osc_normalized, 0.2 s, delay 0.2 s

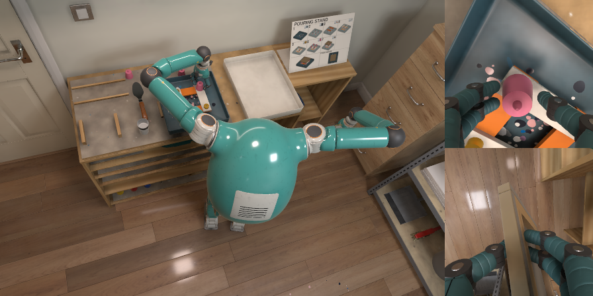R 302 -528 -14, 1 0 -100, 96 27 1, 8, tips 0 -13 144, 12 13 145, -12 11 146. L 488 260 86, -1 0 -100, -61 -79 0, 45, tips 0 31 145, 12 -31 147, -12 -31 147. Base. Camera -609 282 1476, 46 -10 -88, 3 -99 13

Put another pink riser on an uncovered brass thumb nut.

[0.000, 0.000, 0.000, 0.000, 0.000, 0.000, 0.99, 0.000, 0.000, 0.000, 0.000, 0.000, 0.000, 0.000, 0.000, 0.000, 0.061, 0.061, 0.150, -0.001, 0.000, 0.102, 0.28, 0.000, 0.000, 0.000, 0.000, 0.000, 0.000, 0.000, 0.000, 0.000, 0.000, 0.000, 0.000]
